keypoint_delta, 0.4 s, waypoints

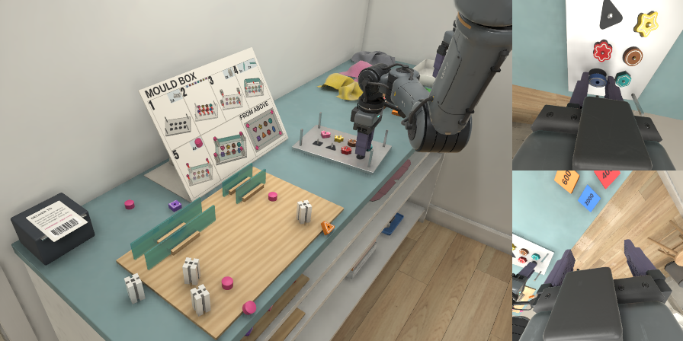R 604 457 1203, 0 100 0, 98 0 21, 94. L 313 611 1012, 0 100 0, 54 0 84, 33. Base. Camera 655, 0 57 82, 100 -1 0

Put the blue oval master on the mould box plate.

R500500500 L500510500481501472517501528 B500500500
